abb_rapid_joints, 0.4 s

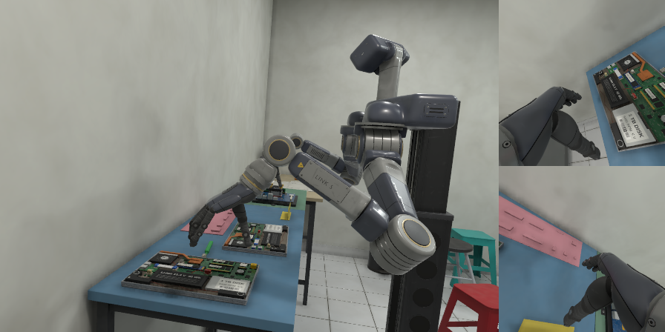R joints 92 62 -72 109 56 -79 17, 432 -429 153, 0 0 -100, 98 -20 0, 96, tips 15 -12 123, 21 105 124, 4 106 125, -12 107 122, -28 104 103. L joints 89 56 -65 109 52 -85 13, 432 427 153, 0 0 -100, -98 -20 0, 96, tips 15 12 123, 21 -106 124, 4 -107 126, -12 -106 121, -28 -101 104. Torso joints 604. Base. Camera 259 1136 404, 17 -98 -11, -98 -18 7
T_ROB_R: MoveAbsJ [92.2,62.3,-71.5,108.8,56.1,-79.2,17.0], vmax, fine, tool0;
T_ROB_R: g_MoveTo 96.0;
T_ROB_R: Set_thumb [14.7,-12.3,122.9];
T_ROB_R: Set_index [20.5,105.4,124.3];
T_ROB_R: Set_middle [4.3,106.4,125.0];
T_ROB_R: Set_ring [-12.2,106.9,121.6];
T_ROB_R: Set_little [-28.0,103.6,102.6];
T_ROB_L: MoveAbsJ [89.3,55.8,-65.1,108.8,52.0,-84.6,13.0], vmax, fine, tool0;
T_ROB_L: g_MoveTo 96.0;
T_ROB_L: Set_thumb [15.2,11.8,123.1];
T_ROB_L: Set_index [20.9,-106.1,124.0];
T_ROB_L: Set_middle [3.5,-106.6,125.7];
T_ROB_L: Set_ring [-12.4,-106.4,121.5];
T_ROB_L: Set_little [-27.6,-101.1,104.0];
Set_torso [603.7];
Set_base [0.0,0.0,0.0];

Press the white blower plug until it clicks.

Stop;
